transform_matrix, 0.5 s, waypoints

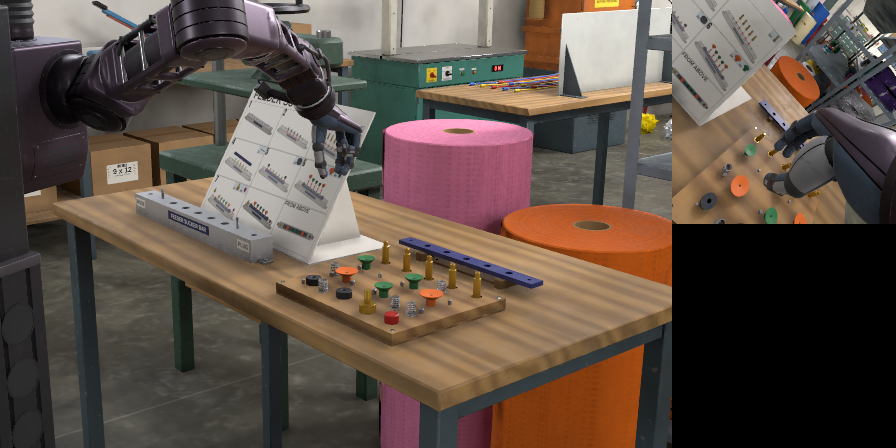R 310 -414 210, 0 0 -100, 97 -25 0, 27, tips 13 19 105, 20 59 106, 5 59 105, -8 34 56, -18 33 50. Base. Camera -1039 -1154 550, 85 46 -27, 48 -88 0
matrix: 0.254 0.967 -0.001 0.310 0.967 -0.254 0.004 -0.414 0.004 -0.002 -1.000 0.210; gripper: 0.027; thumb: 0.013 0.019 0.105; index: 0.020 0.059 0.106; middle: 0.005 0.059 0.105; ring: -0.008 0.034 0.056; little: -0.018 0.033 0.050
base: 0.000 0.000 0.000

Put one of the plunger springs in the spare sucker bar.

matrix: 0.434 0.901 -0.002 0.261 0.901 -0.434 0.002 -0.422 0.001 -0.002 -1.000 0.070; gripper: 0.023; thumb: 0.013 0.021 0.105; index: 0.020 0.057 0.106; middle: 0.005 0.058 0.105; ring: -0.009 0.034 0.056
